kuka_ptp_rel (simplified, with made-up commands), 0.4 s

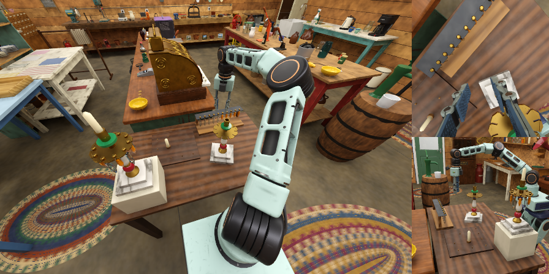R joints 43 54 58 67 -44 81 40, 619 -153 1043, 0 1 -100, -52 -86 0, 44. Torso joints 388. Base. Camera -3 114 1523, 65 -18 -74, -27 -96 0

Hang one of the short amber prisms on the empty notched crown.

PTP_REL {A1 -0.60, A2 3.28, A3 0.60, A4 -1.11, A5 -2.86, A6 -0.86, A7 -15.47}
